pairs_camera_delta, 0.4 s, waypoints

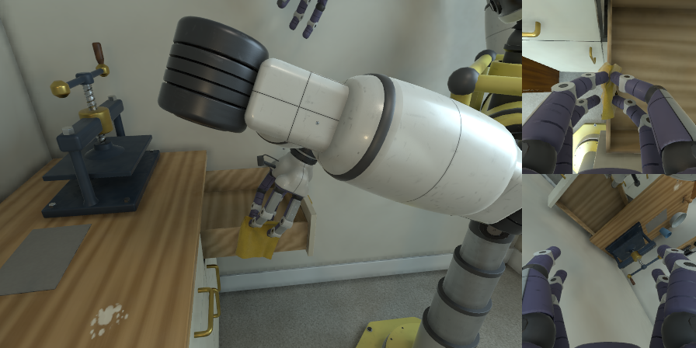R 87 -485 908, -55 77 31, -41 7 -91, 202, tips 29 -117 235, 29 116 235, -29 116 235, -29 -116 235. L 5 145 927, -46 81 36, -12 -46 88, 1, tips 29 14 235, 29 -12 236, -29 -33 235, -29 19 235. Camera 1350, -1 -89 -46

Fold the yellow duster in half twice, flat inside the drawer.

R: position x=+0 y=+0 z=+0 rotation rx=+0.0 ry=+0.0 rz=+0.1 thumb thumb_x=+0 thumb_y=+0 thumb_z=+0 index index_x=+0 index_y=+0 index_z=+0 middle middle_x=+0 middle_y=+0 middle_z=+0 ring ring_x=+0 ring_y=+0 ring_z=+0 | L: position x=+0 y=+4 z=+1 rotation rx=-1.0 ry=-3.0 rz=+5.7 grip=-1 thumb thumb_x=+0 thumb_y=-9 thumb_z=-3 index index_x=+0 index_y=+14 index_z=-6 middle middle_x=+0 middle_y=+0 middle_z=+0 ring ring_x=+0 ring_y=+0 ring_z=+0
